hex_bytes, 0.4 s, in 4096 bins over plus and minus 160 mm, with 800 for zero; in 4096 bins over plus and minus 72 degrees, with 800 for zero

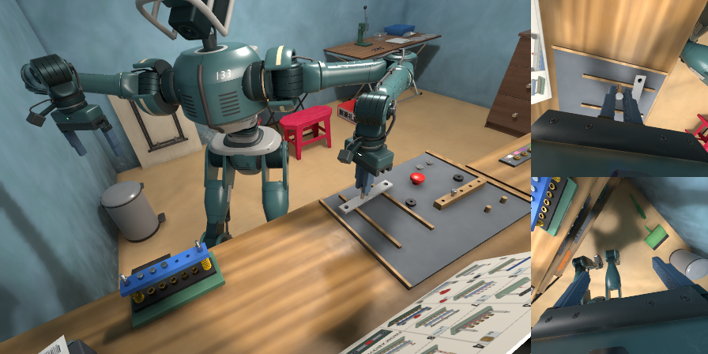R -493 313 606, 0 100 0, -98 0 20, 110. L 194 453 520, 0 100 0, -44 0 90, 14. Base. Camera 623, -8 60 80, 99 13 0

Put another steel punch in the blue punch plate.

800800800800800800000CC88DF77B800800800EE4800800800
